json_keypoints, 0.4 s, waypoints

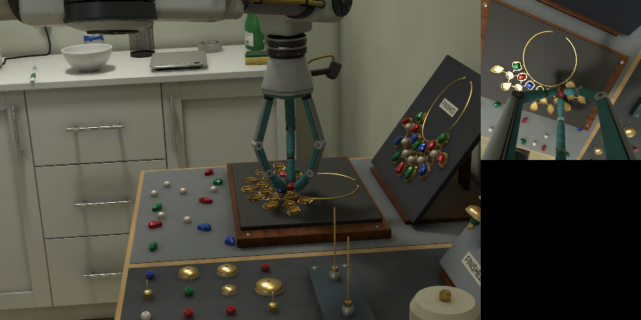R 619 -40 53, 0 0 -100, -9 -100 0, 13, tips 0 -13 199, 11 7 200, -11 6 200. Base. Camera 569 -1212 489, -2 95 -32, 100 1 -4
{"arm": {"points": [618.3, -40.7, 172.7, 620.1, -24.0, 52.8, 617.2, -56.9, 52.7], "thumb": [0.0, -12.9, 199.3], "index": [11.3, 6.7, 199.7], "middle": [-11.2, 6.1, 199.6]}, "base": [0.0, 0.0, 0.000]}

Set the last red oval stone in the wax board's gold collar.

{"arm": {"points": [618.0, -40.8, 157.5, 618.9, -30.4, 37.5, 617.4, -50.4, 37.5], "thumb": [0.0, -10.5, 199.0], "index": [8.5, 4.8, 199.5], "middle": [-8.2, 4.6, 199.5]}, "base": [-0.1, 0.0, 0.000]}
